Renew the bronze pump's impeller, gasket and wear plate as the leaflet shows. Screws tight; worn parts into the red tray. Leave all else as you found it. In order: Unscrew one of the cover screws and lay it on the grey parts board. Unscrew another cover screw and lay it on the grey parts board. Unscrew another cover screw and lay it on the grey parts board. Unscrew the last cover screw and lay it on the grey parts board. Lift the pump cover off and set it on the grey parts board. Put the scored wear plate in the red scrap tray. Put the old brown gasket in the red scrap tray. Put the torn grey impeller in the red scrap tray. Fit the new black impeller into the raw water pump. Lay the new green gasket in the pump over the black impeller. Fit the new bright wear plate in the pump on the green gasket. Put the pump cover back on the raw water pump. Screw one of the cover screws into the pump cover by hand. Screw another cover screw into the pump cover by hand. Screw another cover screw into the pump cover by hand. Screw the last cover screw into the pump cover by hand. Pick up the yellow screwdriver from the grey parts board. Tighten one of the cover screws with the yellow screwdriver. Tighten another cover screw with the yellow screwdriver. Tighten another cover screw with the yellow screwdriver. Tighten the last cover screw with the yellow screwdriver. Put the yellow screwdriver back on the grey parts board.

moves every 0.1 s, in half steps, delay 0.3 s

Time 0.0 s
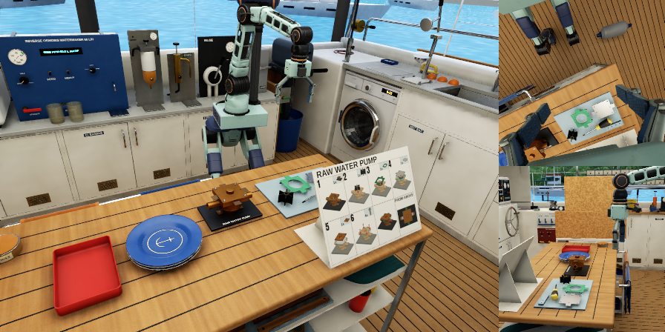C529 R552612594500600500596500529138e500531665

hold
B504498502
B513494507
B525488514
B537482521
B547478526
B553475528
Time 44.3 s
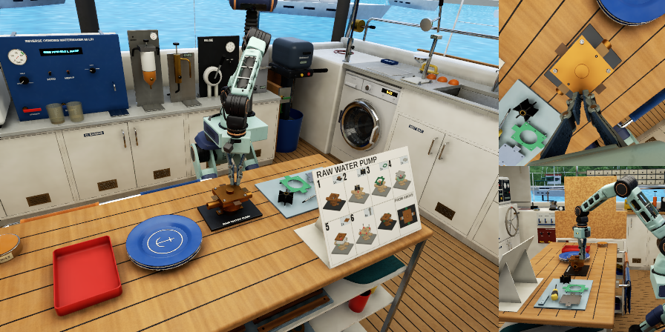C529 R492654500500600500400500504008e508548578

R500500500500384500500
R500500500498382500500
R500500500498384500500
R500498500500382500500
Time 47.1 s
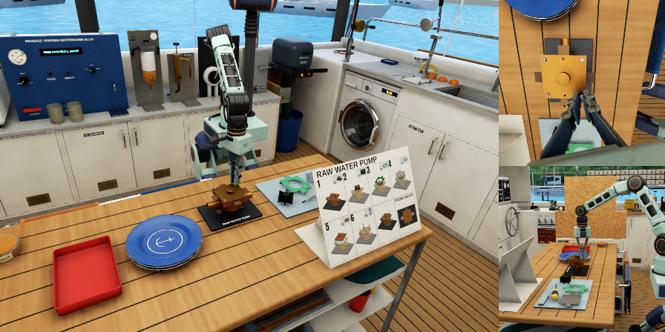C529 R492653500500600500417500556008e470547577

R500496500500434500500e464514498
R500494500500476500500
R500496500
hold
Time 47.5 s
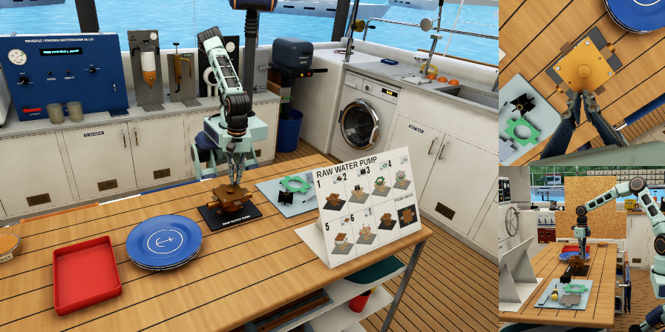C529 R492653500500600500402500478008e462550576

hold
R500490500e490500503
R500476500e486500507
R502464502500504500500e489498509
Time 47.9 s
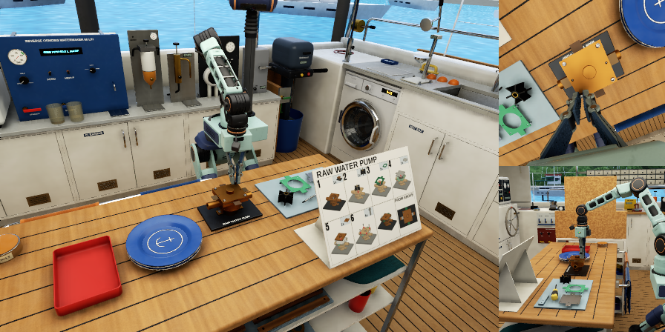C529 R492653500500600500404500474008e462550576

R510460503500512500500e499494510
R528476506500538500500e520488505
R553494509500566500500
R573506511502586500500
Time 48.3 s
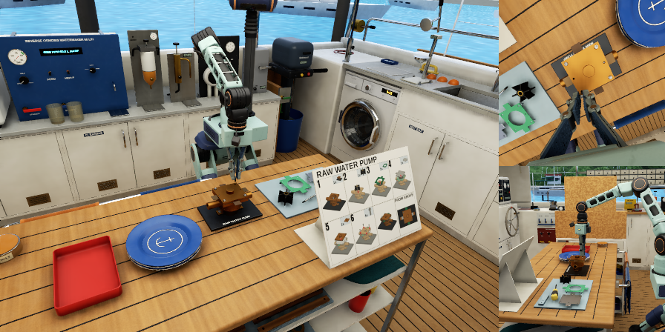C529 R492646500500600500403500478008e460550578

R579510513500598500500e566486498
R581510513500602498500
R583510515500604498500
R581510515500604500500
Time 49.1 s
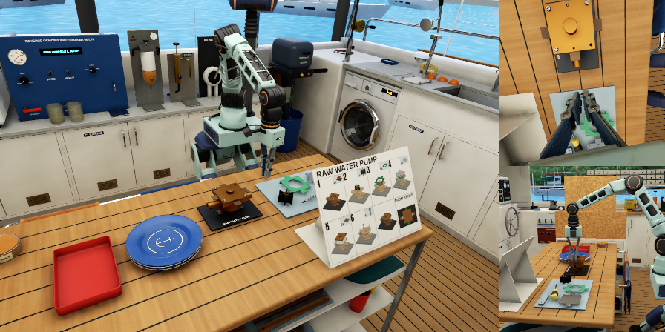C529 R524648506499600500459500591008e484546576

R581510515500604500500
R581510513500602500500
R581510513500602498500
R581510515500602498500
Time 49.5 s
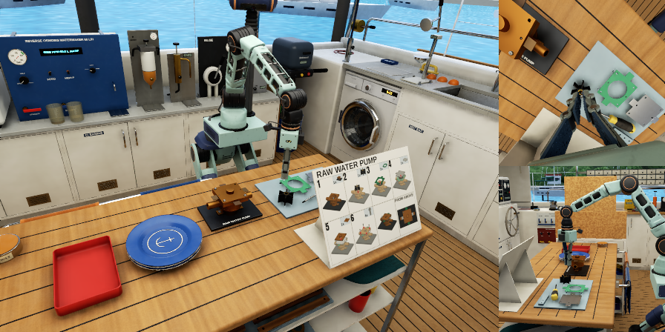C529 R542651508500600500535500594008e497547576

R581510515500604498500
R581512515500604500500
R581510515500604500500
R583510513500604498500
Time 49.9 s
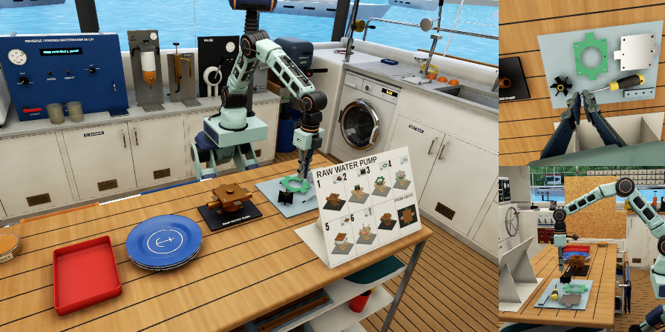C529 R559653511500600500590500543008e510550576

R581512513500604498500
R579512515500602498500e557528506
R581514515500600500500e557534506
R571524511500592500500e554536504
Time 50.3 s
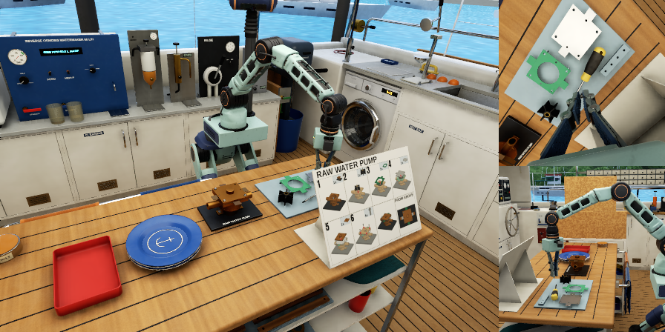C529 R577655514500600501595500468008e524556577

R557538510498574500500e546534503
R534548506498546498500e532528500
R514546501500518498500
R502528500500506498500
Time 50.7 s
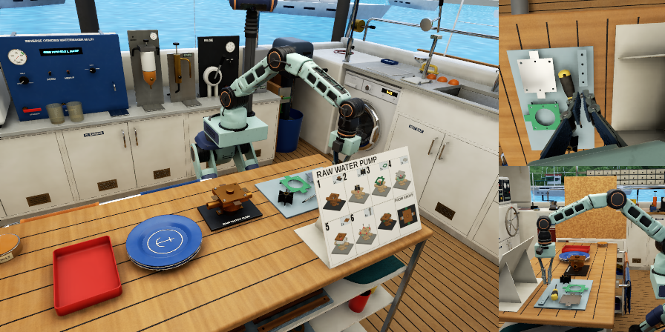C529 R592661517499600500554501416008e536564578

hold
hold
hold
R498506500
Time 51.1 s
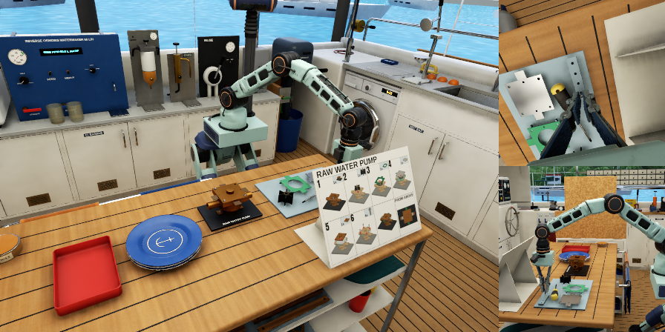C529 R594667517500600500546500411008e538566578

R496510502
R496508500
hold
hold
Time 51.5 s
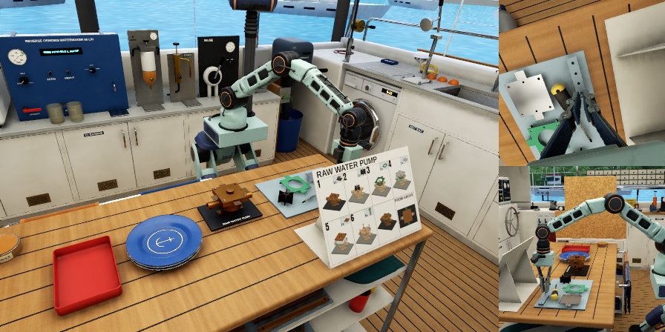C529 R593668517500600500546500411008e538566578

hold
R500502500
R498506500
R498506500
R500506500
R502504502
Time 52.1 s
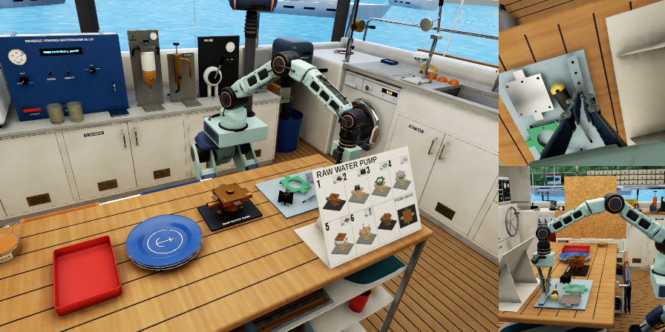C529 R593669517500600500546500411008e538566577

R502504502
R500504500
R500508500
R500510500
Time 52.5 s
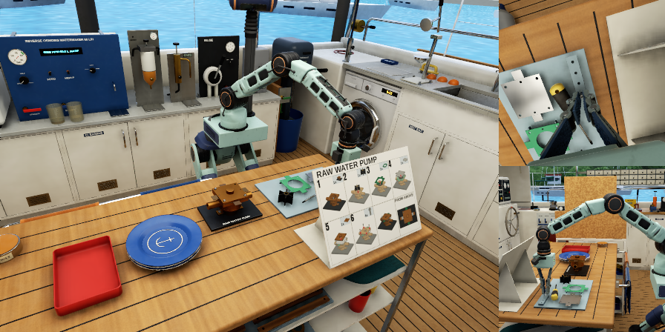C529 R593670517500600500546500411008e538567577

R500510500
hold
hold
R500500500500500500510
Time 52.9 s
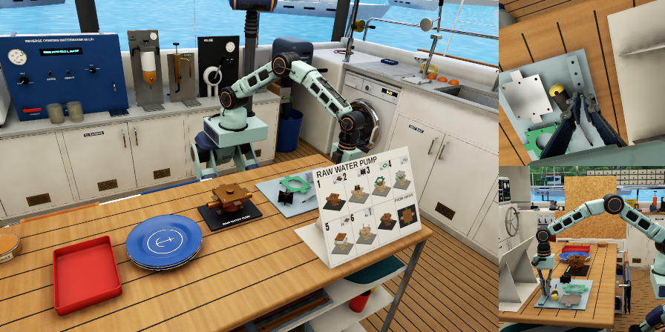C529 R593671517500600500546500411008e538567577

R500500500500500500508
hold
hold
R500498500
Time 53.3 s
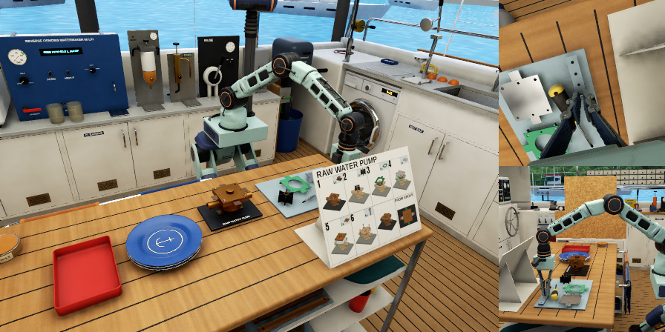C529 R593672517500600500546500411011e538567577

R500488500
R500472500
R500446500
R494424498500504500500
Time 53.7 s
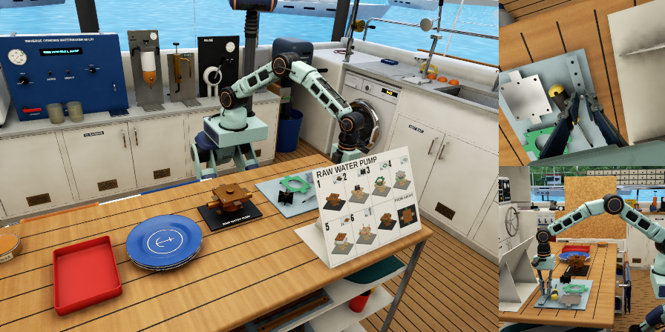C529 R593671517500600500546500411016e538567577

R463420492500520500500
R429430483500538500500
R398458477502554500500
R382482472502566500500
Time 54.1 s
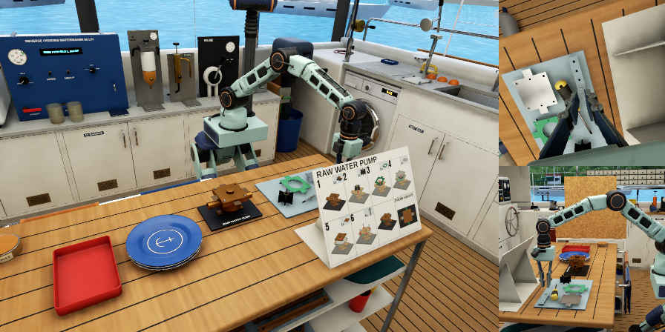C529 R590657517500600499541499409016e534561580

R378496472502570502500
R376494472502570502500
R376494472500568502500
R374496472500568502500
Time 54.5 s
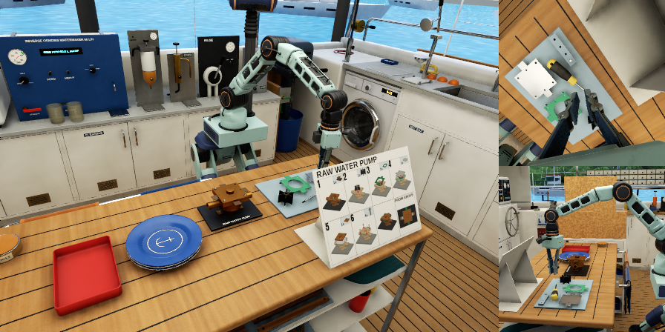C529 R566651511500600500496500400016e524552583

R374496472500570500500
R376494472500568500500
R374494472500568502500
R378496472502568502500
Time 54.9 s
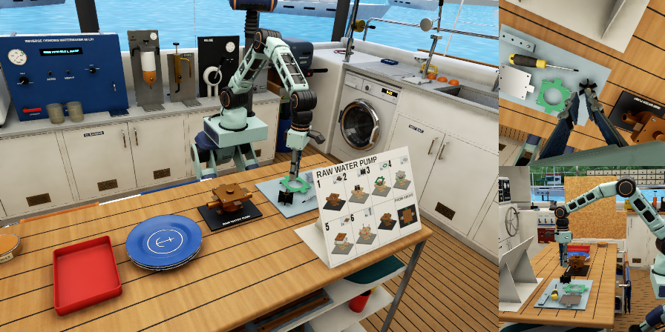C529 R539650505501600500446500416016e516547584

R374496472502570502500e469500480
R376496472500568502500e469502478
R374496472498568502500e472508476
R378496472500568500500
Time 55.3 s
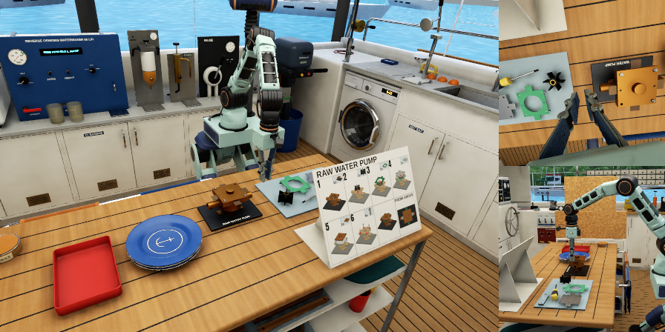C529 R512648499500600500411501454016e509546581

R382494474500566500500
R392498477500560502500
R429514485500540502500e500526470
R459530491500522500500e516526475
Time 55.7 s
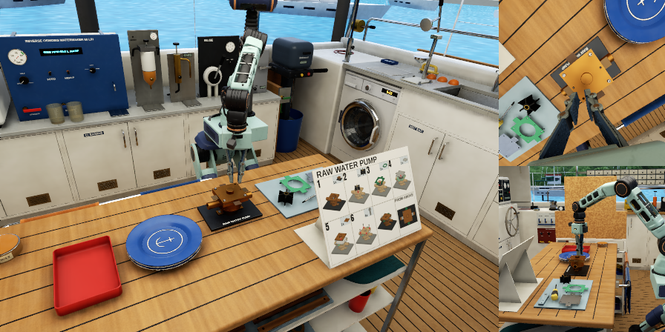C529 R485647493500600500400500504016e503549575

R486524495498508500500
R494508498498502502500
hold
R502500500
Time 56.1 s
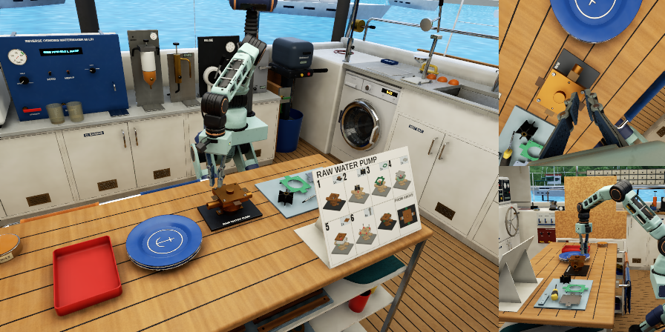C529 R474651491501600500403501524016e504554569

hold
hold
R502506500
R502512500
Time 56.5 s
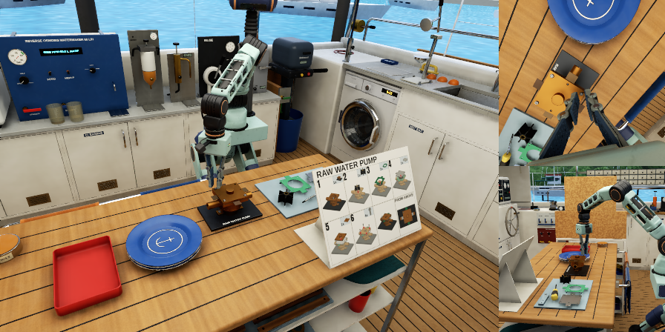C529 R474651491500600500403500524016e504554569

R502514500
R500512500
R500508500
hold
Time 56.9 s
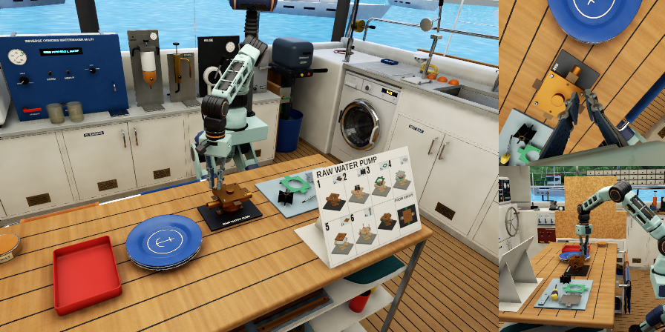C529 R475653491500600500403500524016e504554569

hold
R500504500500500500484
hold
hold
hold
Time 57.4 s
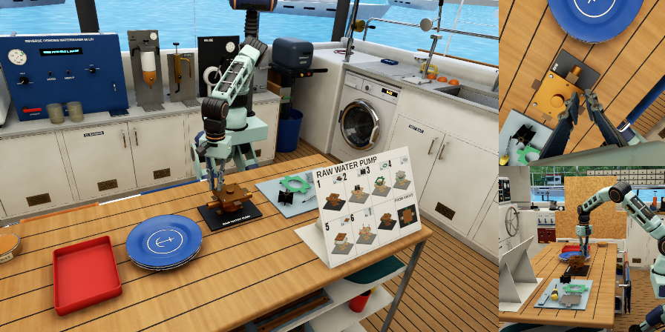C529 R475654491500600500403500524015e504554569

hold
hold
R500502500500474500500
R500502498500426500500
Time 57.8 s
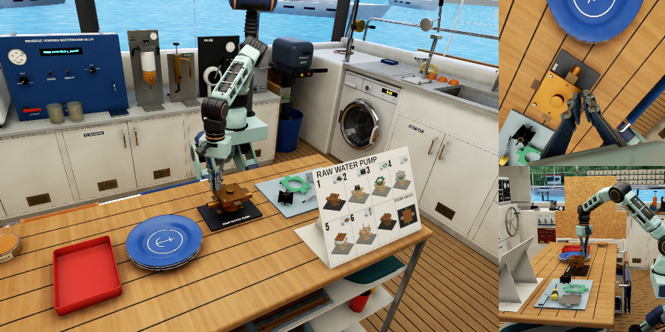C529 R475654491500600500403500524008e504555569

R500502498500394500500
R502502500500384500500
R502502500500380500500
R502502500500380500500
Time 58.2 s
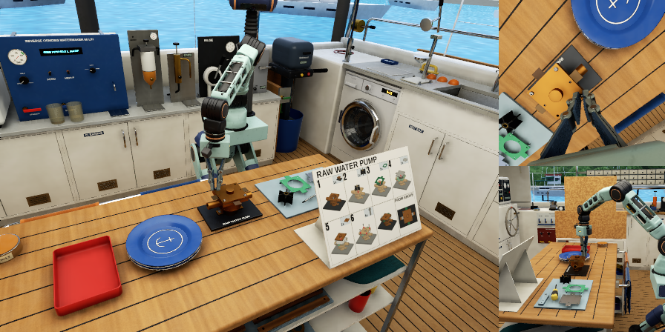C529 R474654491500600500402500479008e501553569

R502502500500382500500
R502502500500382498500
R502502500502382498500
R502502500502382500500
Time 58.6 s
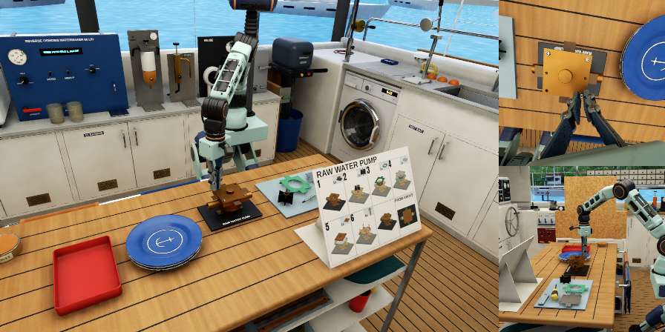C529 R474654491499600500456499410008e495551570

R502502502500382500500
R502502502500382500500
R502502502502380500500
R502502502502382500500
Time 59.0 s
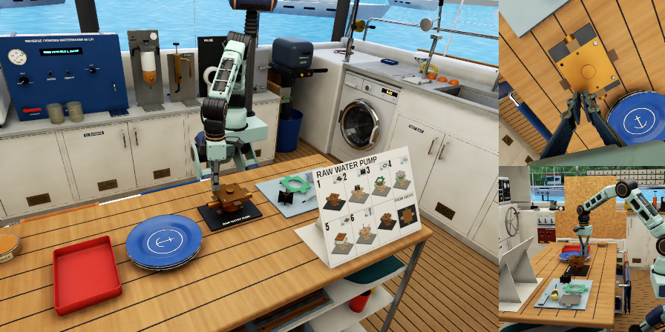C529 R474654491499600500541500409008e489550571

R502502502502382500500
R502502502502382500500
R500502502502380500500
R500502502500382500500
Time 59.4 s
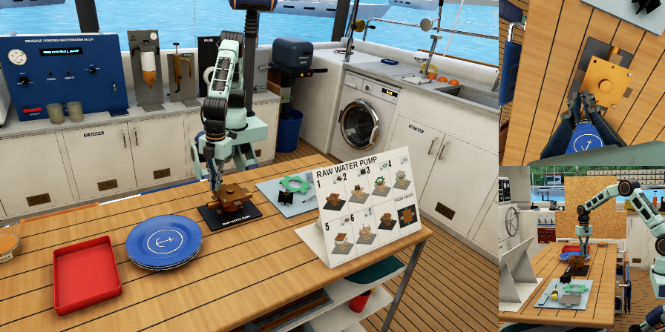C529 R474654491499600500597501475008e483550571

R500502502500382500500
R500502502502382500500
R500502502502384500500e464506500
R498502502500382500500
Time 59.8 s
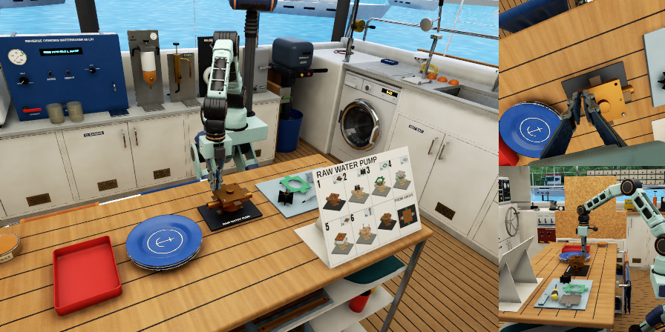C529 R475654491500600499580501560008e477550572

R498502502500380500500
R498502500500382500500
R498502500500382502500
R498502500500382502500
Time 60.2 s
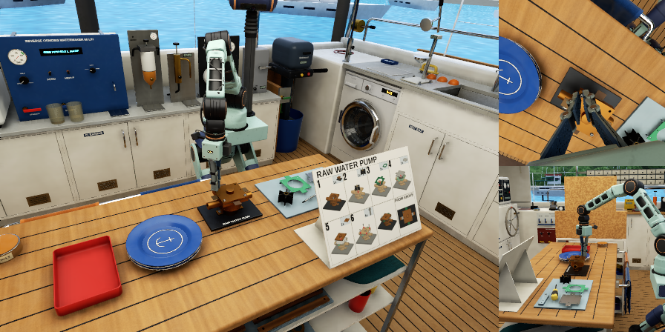C529 R475654491500600500504500600008e470551572

R498502500500382500500
R498502500500382500500
R498502500500382500500
R498502498500380500500
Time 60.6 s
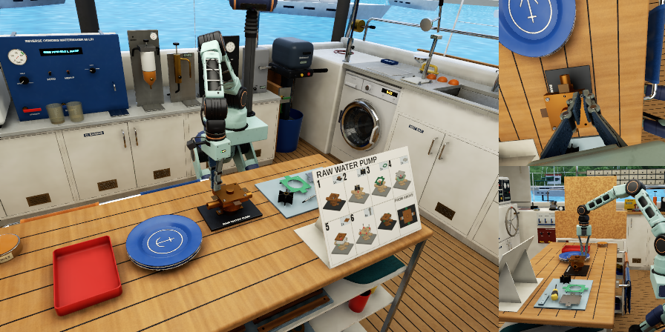C529 R475654491500600500425500566008e464552572

R498502498500408500500
R500502498500456500500
hold
hold
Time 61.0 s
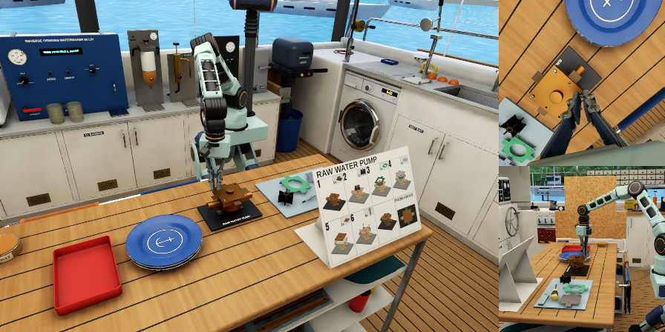C529 R475654491500600500400500491008e458555572

R500502498500500500510
R500502498500500500505
hold
hold
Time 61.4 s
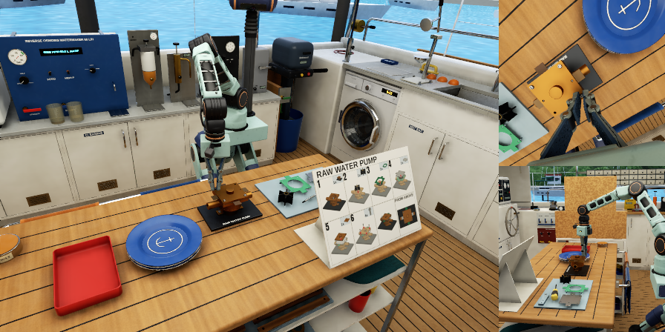C529 R475654491500600500401500486009e458555572

R500500500500510500500
R500500500500550500500
R500498500500594500500
R502496500500614500500
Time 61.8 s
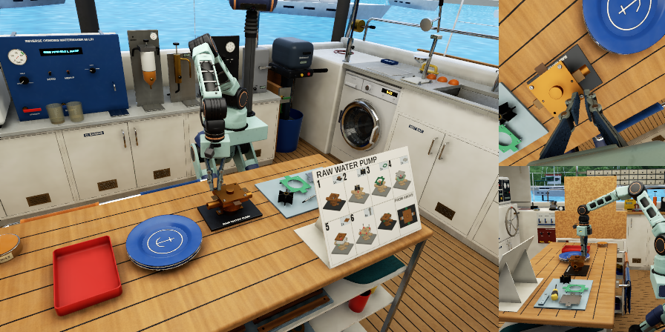C529 R475654491500600500401500489013e458555572

R500494500500618500500
R500496500500618500500e524490502
R500500500500618500500
R500502500500620500500
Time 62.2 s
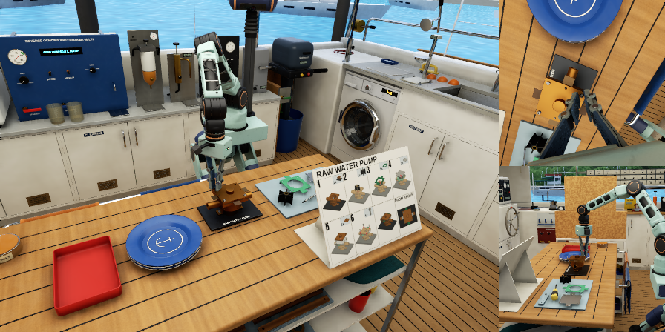C529 R475654491500600500421500562013e464552572

R500500500500620500500
R500498500500620500500
R500500500500618500500
R502500500500618500500
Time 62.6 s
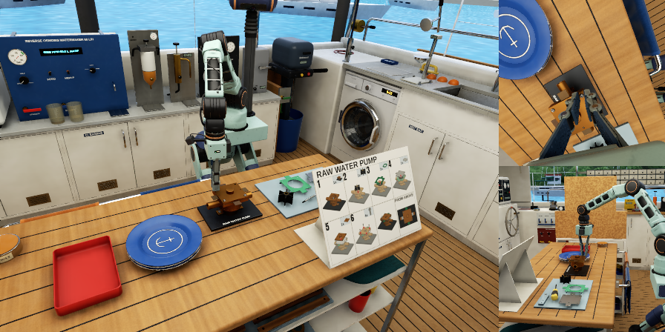C529 R475654491500600500499500600013e470551572

R502500500500618500500
R500500500500618498500
R500500500500618498500
R500500500500618500500
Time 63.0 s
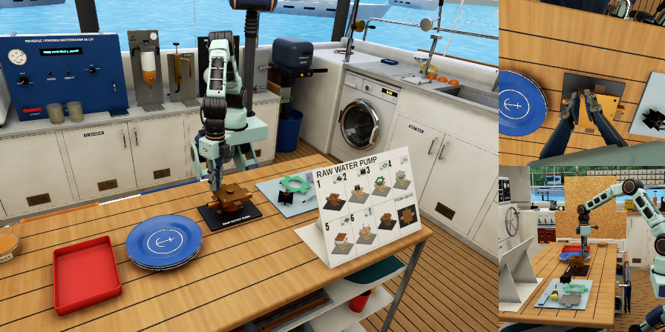C529 R475654491500600500577500564013e476550572

R500500500500618500500
R500500500500618500500
R500500500500618500500
R500502500500618500500
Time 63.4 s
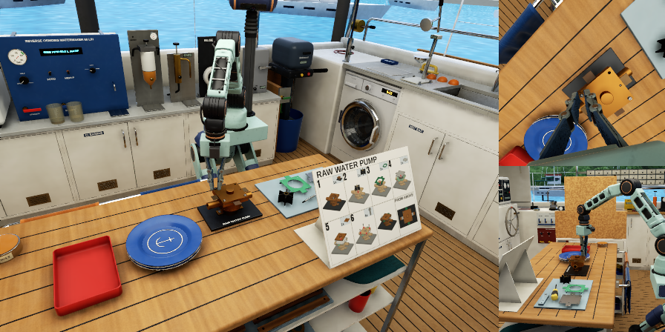C529 R475654491500600500598500481013e482549572

R500502500500618500500
R500500500500618498500
R500500500500618498500
R500502502500620500500e522506497
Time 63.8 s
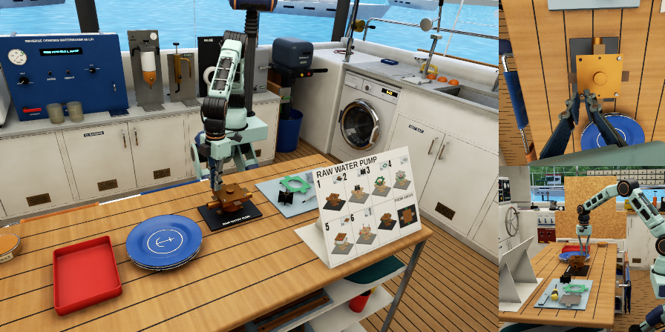C529 R475654491500600500547500412013e489550571

R500502500500620500500
R500500500500618500500
R500500500500618500500
R502502500500618500500
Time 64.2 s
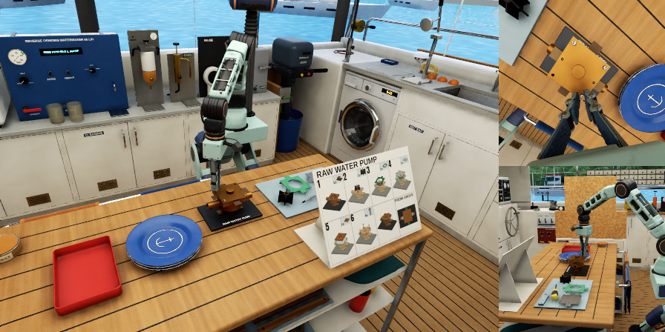C529 R475654491500600500461500408013e494551571

R500504500500618500500
R500506500500618500500
R500504500500612500500
R500504500500568500500
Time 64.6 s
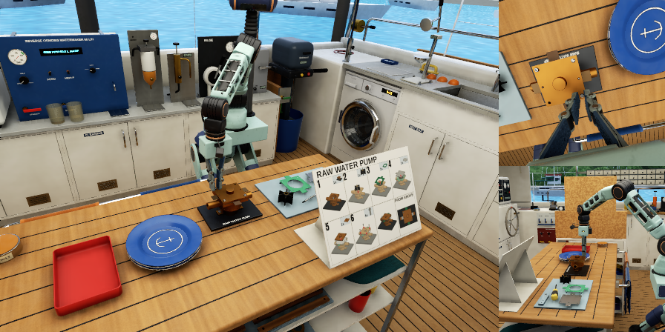C529 R475654491500600500404500471013e500553569

R500504500500524500500
R500504500500504500500
hold
hold
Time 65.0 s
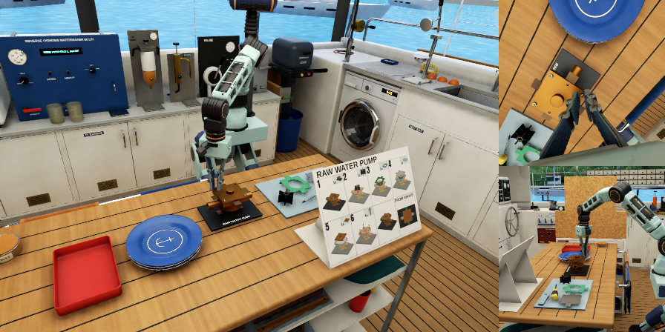C529 R475654491500600500403500525013e504555569

R500504498500498500494
R500504498500498500494
R500504500500498500489
hold
